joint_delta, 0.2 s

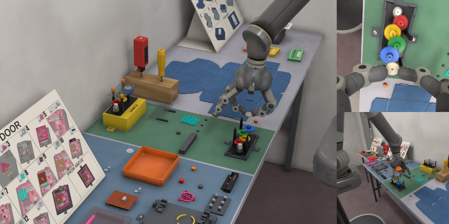R joints 41 14 24 133 -21 37 -29, 432 -119 107, 5 -2 -100, 98 20 4, 14, tips 0 -20 158, 30 100 174, 0 17 160, -30 100 174. Torso joints 732. Base. Camera -36 1360 1002, 39 -77 -50, -89 -46 1

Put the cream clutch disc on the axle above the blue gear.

R497504494501497500512486t500502498i500500500m500495497r500500500 B500500500
